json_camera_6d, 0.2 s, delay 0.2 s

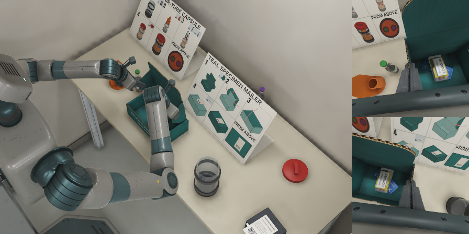R -2 -7 2090, 31 28 91, 70 59 -41, 2. L -152 -145 2204, 45 18 87, 58 68 -44, 2. Base. Camera 2697, -1 -55 -83
{"right": {"position": [-0.002, -0.007, 2.090], "rotation": [0.649, -0.761, 0.017, 0.697, 0.585, -0.414], "gripper": 0.002}, "left": {"position": [-0.152, -0.145, 2.204], "rotation": [0.676, -0.710, -0.198, 0.584, 0.679, -0.444], "gripper": 0.002}, "base": [0.000, 0.000, 0.000]}

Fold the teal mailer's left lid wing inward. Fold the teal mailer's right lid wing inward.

{"right": {"position": [-0.026, 0.017, 2.103], "rotation": [0.607, -0.739, -0.292, 0.606, 0.668, -0.432], "gripper": 0.000}, "left": {"position": [-0.164, -0.117, 2.212], "rotation": [0.454, -0.795, -0.401, 0.677, 0.601, -0.425], "gripper": 0.000}, "base": [0.000, 0.000, 0.000]}
